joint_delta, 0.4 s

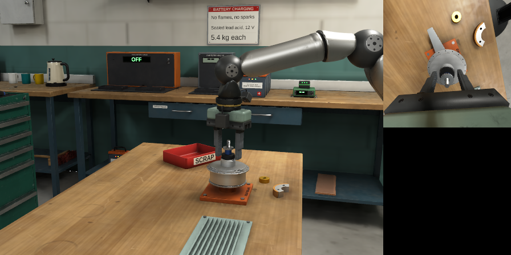R joints 16 31 35 79 -18 76 -51, 600 72 117, 0 0 -100, -94 33 0, 50. Torso joints 395. Camera 418 1104 406, 26 -94 -21, -96 -27 0

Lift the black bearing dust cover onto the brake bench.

R500500500501500499500460
